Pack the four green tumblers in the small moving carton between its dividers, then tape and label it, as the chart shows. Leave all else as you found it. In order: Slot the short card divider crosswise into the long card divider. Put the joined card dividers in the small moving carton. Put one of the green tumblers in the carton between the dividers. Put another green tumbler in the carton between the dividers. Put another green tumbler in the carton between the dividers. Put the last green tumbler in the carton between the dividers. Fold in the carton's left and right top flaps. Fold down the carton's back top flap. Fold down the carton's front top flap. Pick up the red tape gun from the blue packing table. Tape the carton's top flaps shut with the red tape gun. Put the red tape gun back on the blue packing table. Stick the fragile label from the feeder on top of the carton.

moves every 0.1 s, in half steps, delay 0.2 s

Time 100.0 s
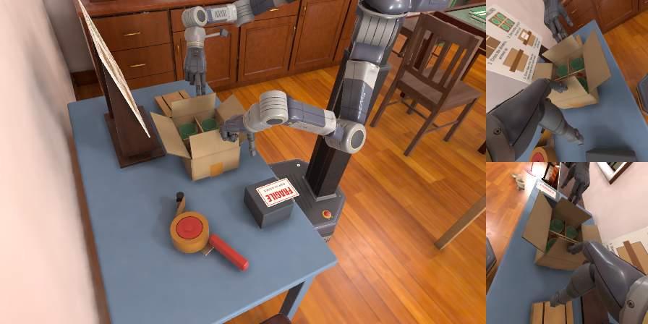C546 R471661499500600499510499401096t515488623i523605625m507610624r490540566l479539560e506624588 L506661427500600501573500431096t515512623i524396625m507391625r490460566l479461559e586647427

R519540467i502504499 L483534539500502500500i502495498
R516548473i502505498 L485544532i502494498m500501500
R512552482i502505498 L491552523i502494498e509510516
R508552489i501502499m500501500 L497544514i501498499
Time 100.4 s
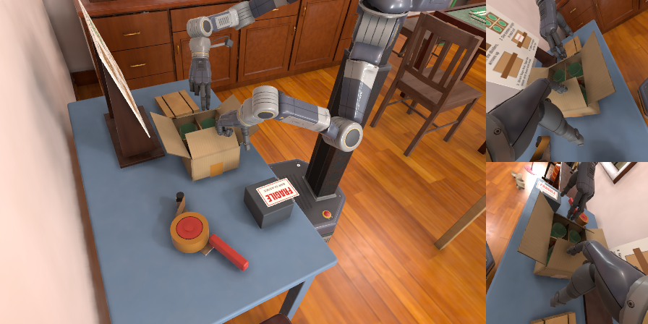C546 R475666490500600500510500401096t515488623i522603625m507607625r490540566l479539560e505626583 L502666436500600500572500431096t515512623i523397625m506393625r490460566l479461559e585649431

R505534497i500501500 L502490502i500502501m501499500
R502514500m500502500 L498434498i499502501
L479416502498508500500m501499500
Rm500502500 L457428509500516500500
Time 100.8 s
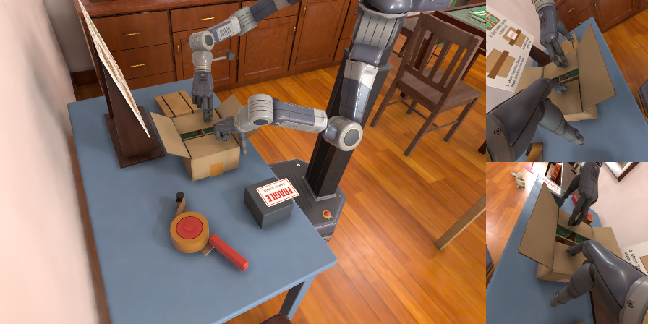C546 R477676487500600499511499401096t515488623i524604625m506605625r490540566l479539560e507630581 L501671439500600500572500431096t515512623i524392623m506394625r490460566l479461559e586650433

L431454516500524500500
L413476523500530500500
L409486526500532500500
L413494527500530500500
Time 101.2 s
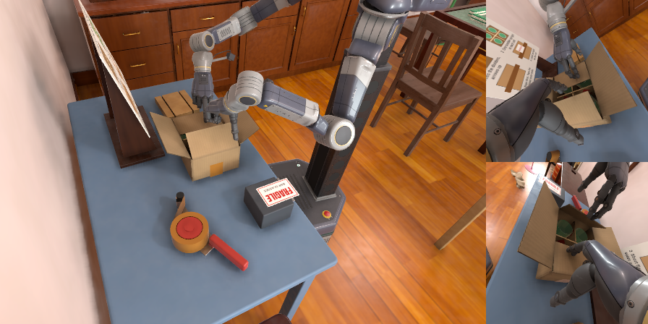C546 R477676487500600499511499401096t515488623i524606624m506606625r490540566l479539560e508630581 L489656442500600500561500421096t515512623i524394624m507394625r490460566l479461559e567637422

L434514523500520502500
L459534522500512502500
L479546520
L490546520
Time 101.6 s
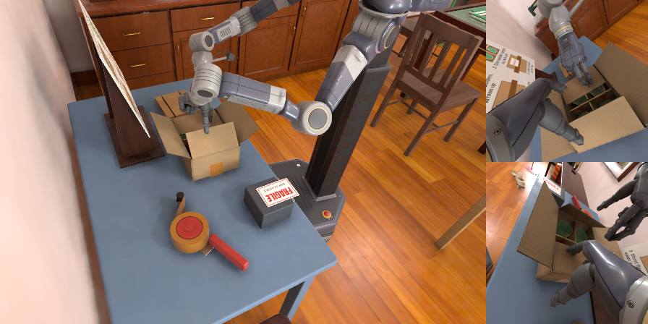C546 R477676487500600499511499401096t515488623i524606624m506607625r490540566l479539560e508630581 L473656446501600500546499411096t515512623i524394624m507393625r490460566l479461559e554629422

L493544521
L492540521
L492540519
Rm501501501 L494538517e498504508
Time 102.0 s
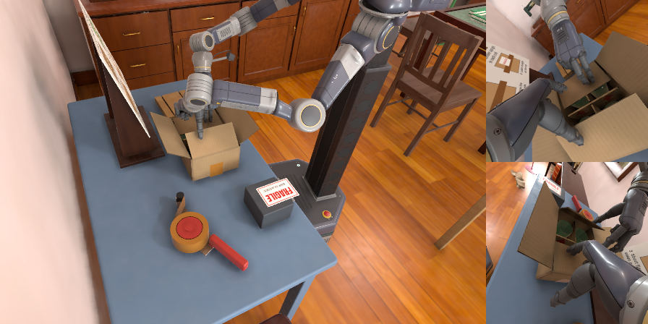C546 R477676487500600499511499401096t515488623i524606624m506607625r490540566l479539560e508630581 L469666451501600500544500410096t515513623i524394624m507393625r490460566l479461559e552630426

L497534514
L498530508t501497501
L499520504
Rm500499500 L502510502t500494502m499500500
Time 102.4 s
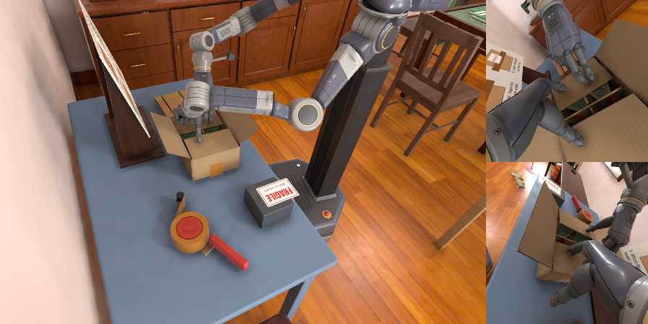C546 R477676487500600499511499401096t515488623i524606624m506607625r490540566l479539560e508630581 L467674455501600499544499410096t515515622i524394624m507393625r490460566l479461559e551631428

Rm500499500
Lt500493502m498500501
Lm498499501
Rm500499500 Lt500493502
